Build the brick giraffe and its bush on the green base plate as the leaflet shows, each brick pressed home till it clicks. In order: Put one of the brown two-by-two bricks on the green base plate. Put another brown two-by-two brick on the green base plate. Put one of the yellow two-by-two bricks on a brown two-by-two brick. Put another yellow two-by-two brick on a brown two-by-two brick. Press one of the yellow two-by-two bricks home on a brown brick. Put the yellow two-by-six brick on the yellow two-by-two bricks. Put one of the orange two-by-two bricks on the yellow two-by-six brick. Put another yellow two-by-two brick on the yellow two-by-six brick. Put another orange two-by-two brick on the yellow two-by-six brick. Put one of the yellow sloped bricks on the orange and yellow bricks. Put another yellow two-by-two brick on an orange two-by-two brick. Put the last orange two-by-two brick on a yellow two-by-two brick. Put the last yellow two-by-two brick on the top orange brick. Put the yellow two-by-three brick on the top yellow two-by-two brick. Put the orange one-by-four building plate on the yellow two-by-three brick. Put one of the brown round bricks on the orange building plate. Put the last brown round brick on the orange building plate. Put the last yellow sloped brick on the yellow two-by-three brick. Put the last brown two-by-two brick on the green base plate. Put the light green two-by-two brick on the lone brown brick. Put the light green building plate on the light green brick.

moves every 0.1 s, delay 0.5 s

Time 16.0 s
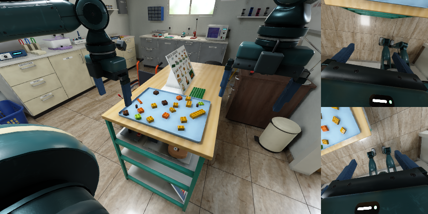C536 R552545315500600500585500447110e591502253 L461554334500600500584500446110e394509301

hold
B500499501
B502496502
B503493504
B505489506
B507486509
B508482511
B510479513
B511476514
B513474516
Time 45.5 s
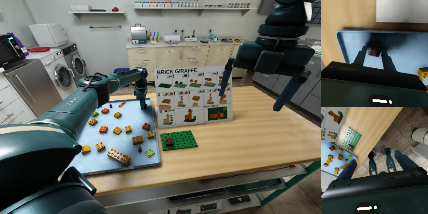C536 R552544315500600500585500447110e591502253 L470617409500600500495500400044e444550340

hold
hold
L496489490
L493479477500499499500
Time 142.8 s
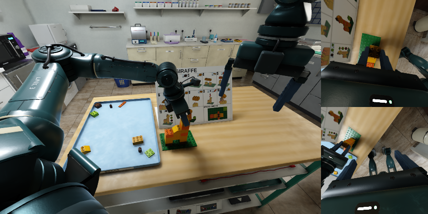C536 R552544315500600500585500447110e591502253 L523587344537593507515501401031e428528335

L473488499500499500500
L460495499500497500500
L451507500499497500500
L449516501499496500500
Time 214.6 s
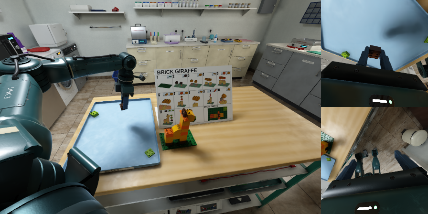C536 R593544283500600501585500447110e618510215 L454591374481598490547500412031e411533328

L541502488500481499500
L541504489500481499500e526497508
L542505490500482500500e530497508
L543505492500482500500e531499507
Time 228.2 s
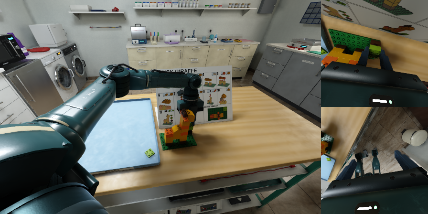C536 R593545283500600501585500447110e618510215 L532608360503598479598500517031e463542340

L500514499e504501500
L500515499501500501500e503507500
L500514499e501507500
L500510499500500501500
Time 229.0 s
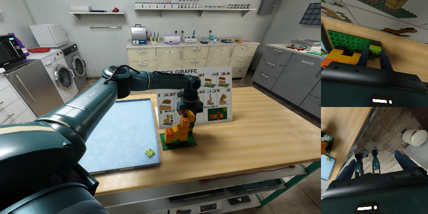C536 R593545283500600501585500447110e619510216 L532610360503598479598500517031e464543340

L500501500
L500497500
hold
L501497499
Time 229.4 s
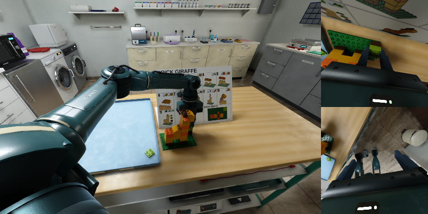C536 R593545283500600501585500447110e619510216 L531610360504597478598500517031e463543340

L501500499
L501502500
L500503500499500500500
L500504500
L500509499
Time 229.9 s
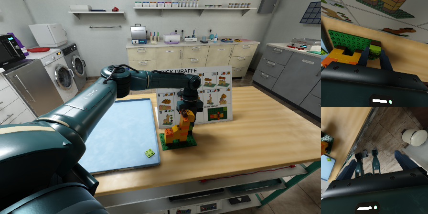C536 R593545283500600501585500447110e618510215 L531609360503597478598501517031e463542340

L500513499501501500500
L500513499
hold
L500506499
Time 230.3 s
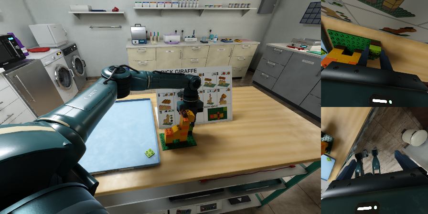C536 R593545283500600501585500447110e618510215 L531610360503597477598501517031e464543340

L500502500499500500500
L500501500
hold
hold
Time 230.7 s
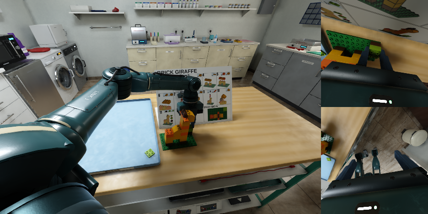C536 R593545283500600501585500447110e619510216 L532611360503597478599501517031e464544340

hold
L500500500500500500513
hold
hold
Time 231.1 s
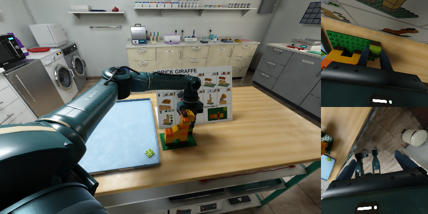C536 R593545283500600501585500447110e618510215 L532611360503597477599501517031e464544340

hold
L499498501
L494486505500499500500
L486473509500497500497
L471472508500493500500e469483502
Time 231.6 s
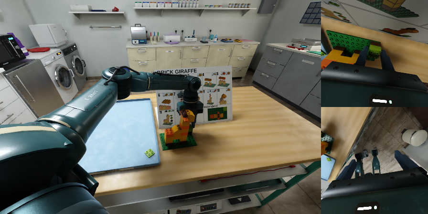C536 R593545283500600501585500447110e618510215 L532611360503597478599501517041e464544340

L458479504500489500500e455484501
L450489496500487500500e443491497
L449496487500486500500e442494493
L452501478500486500500
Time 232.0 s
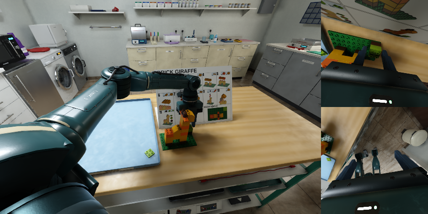C536 R593545283500600501585500447110e618510215 L530609360503597478598501517044e463542340

L457504470500487500500
L462507463500487500500
L467509459500486500500
L475510456500487500500
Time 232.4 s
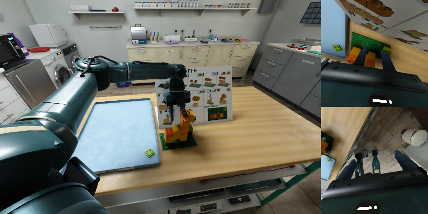C536 R593545283500600501585500447110e618510215 L514599362507597479595500531041e444536340

L481512456500488501500
L488513464499492500500
L494512475499496500500
L498507487
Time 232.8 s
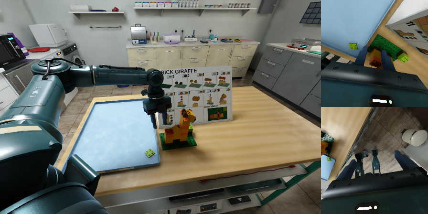C536 R593545283500600501585500447110e618510215 L495601349511598482586500550041e420537333

L500503496
hold
hold
L500509500e502497501
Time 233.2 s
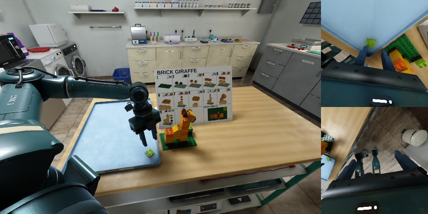C536 R593545283500600501585500447110e618510215 L486607330514598484576499565041e406540325

L501518500e503500503
L501521500
L501519499
L500513500
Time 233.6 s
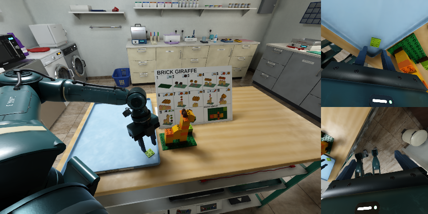C536 R593545283500600501585500447110e618510215 L486608328514598484576500565041e406541325

L500507500500499500500
L500503500
hold
hold
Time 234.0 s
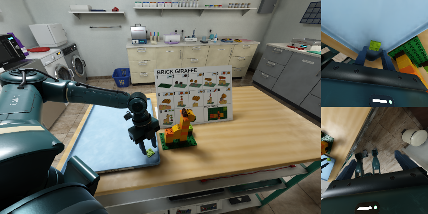C536 R593544283500600501585500447110e618510215 L486615328513598484576500565041e408541326

L500500500500500500460
hold
hold
hold
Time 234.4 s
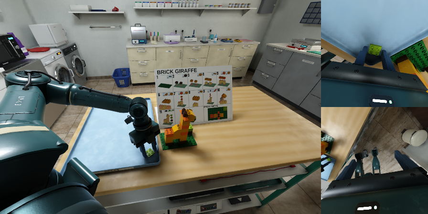C536 R593544283500600501585500447110e618510215 L486618328513598484575500566041e408542327

hold
hold
L500487511500501500500
L502475523500503500500
L508472535500507500500
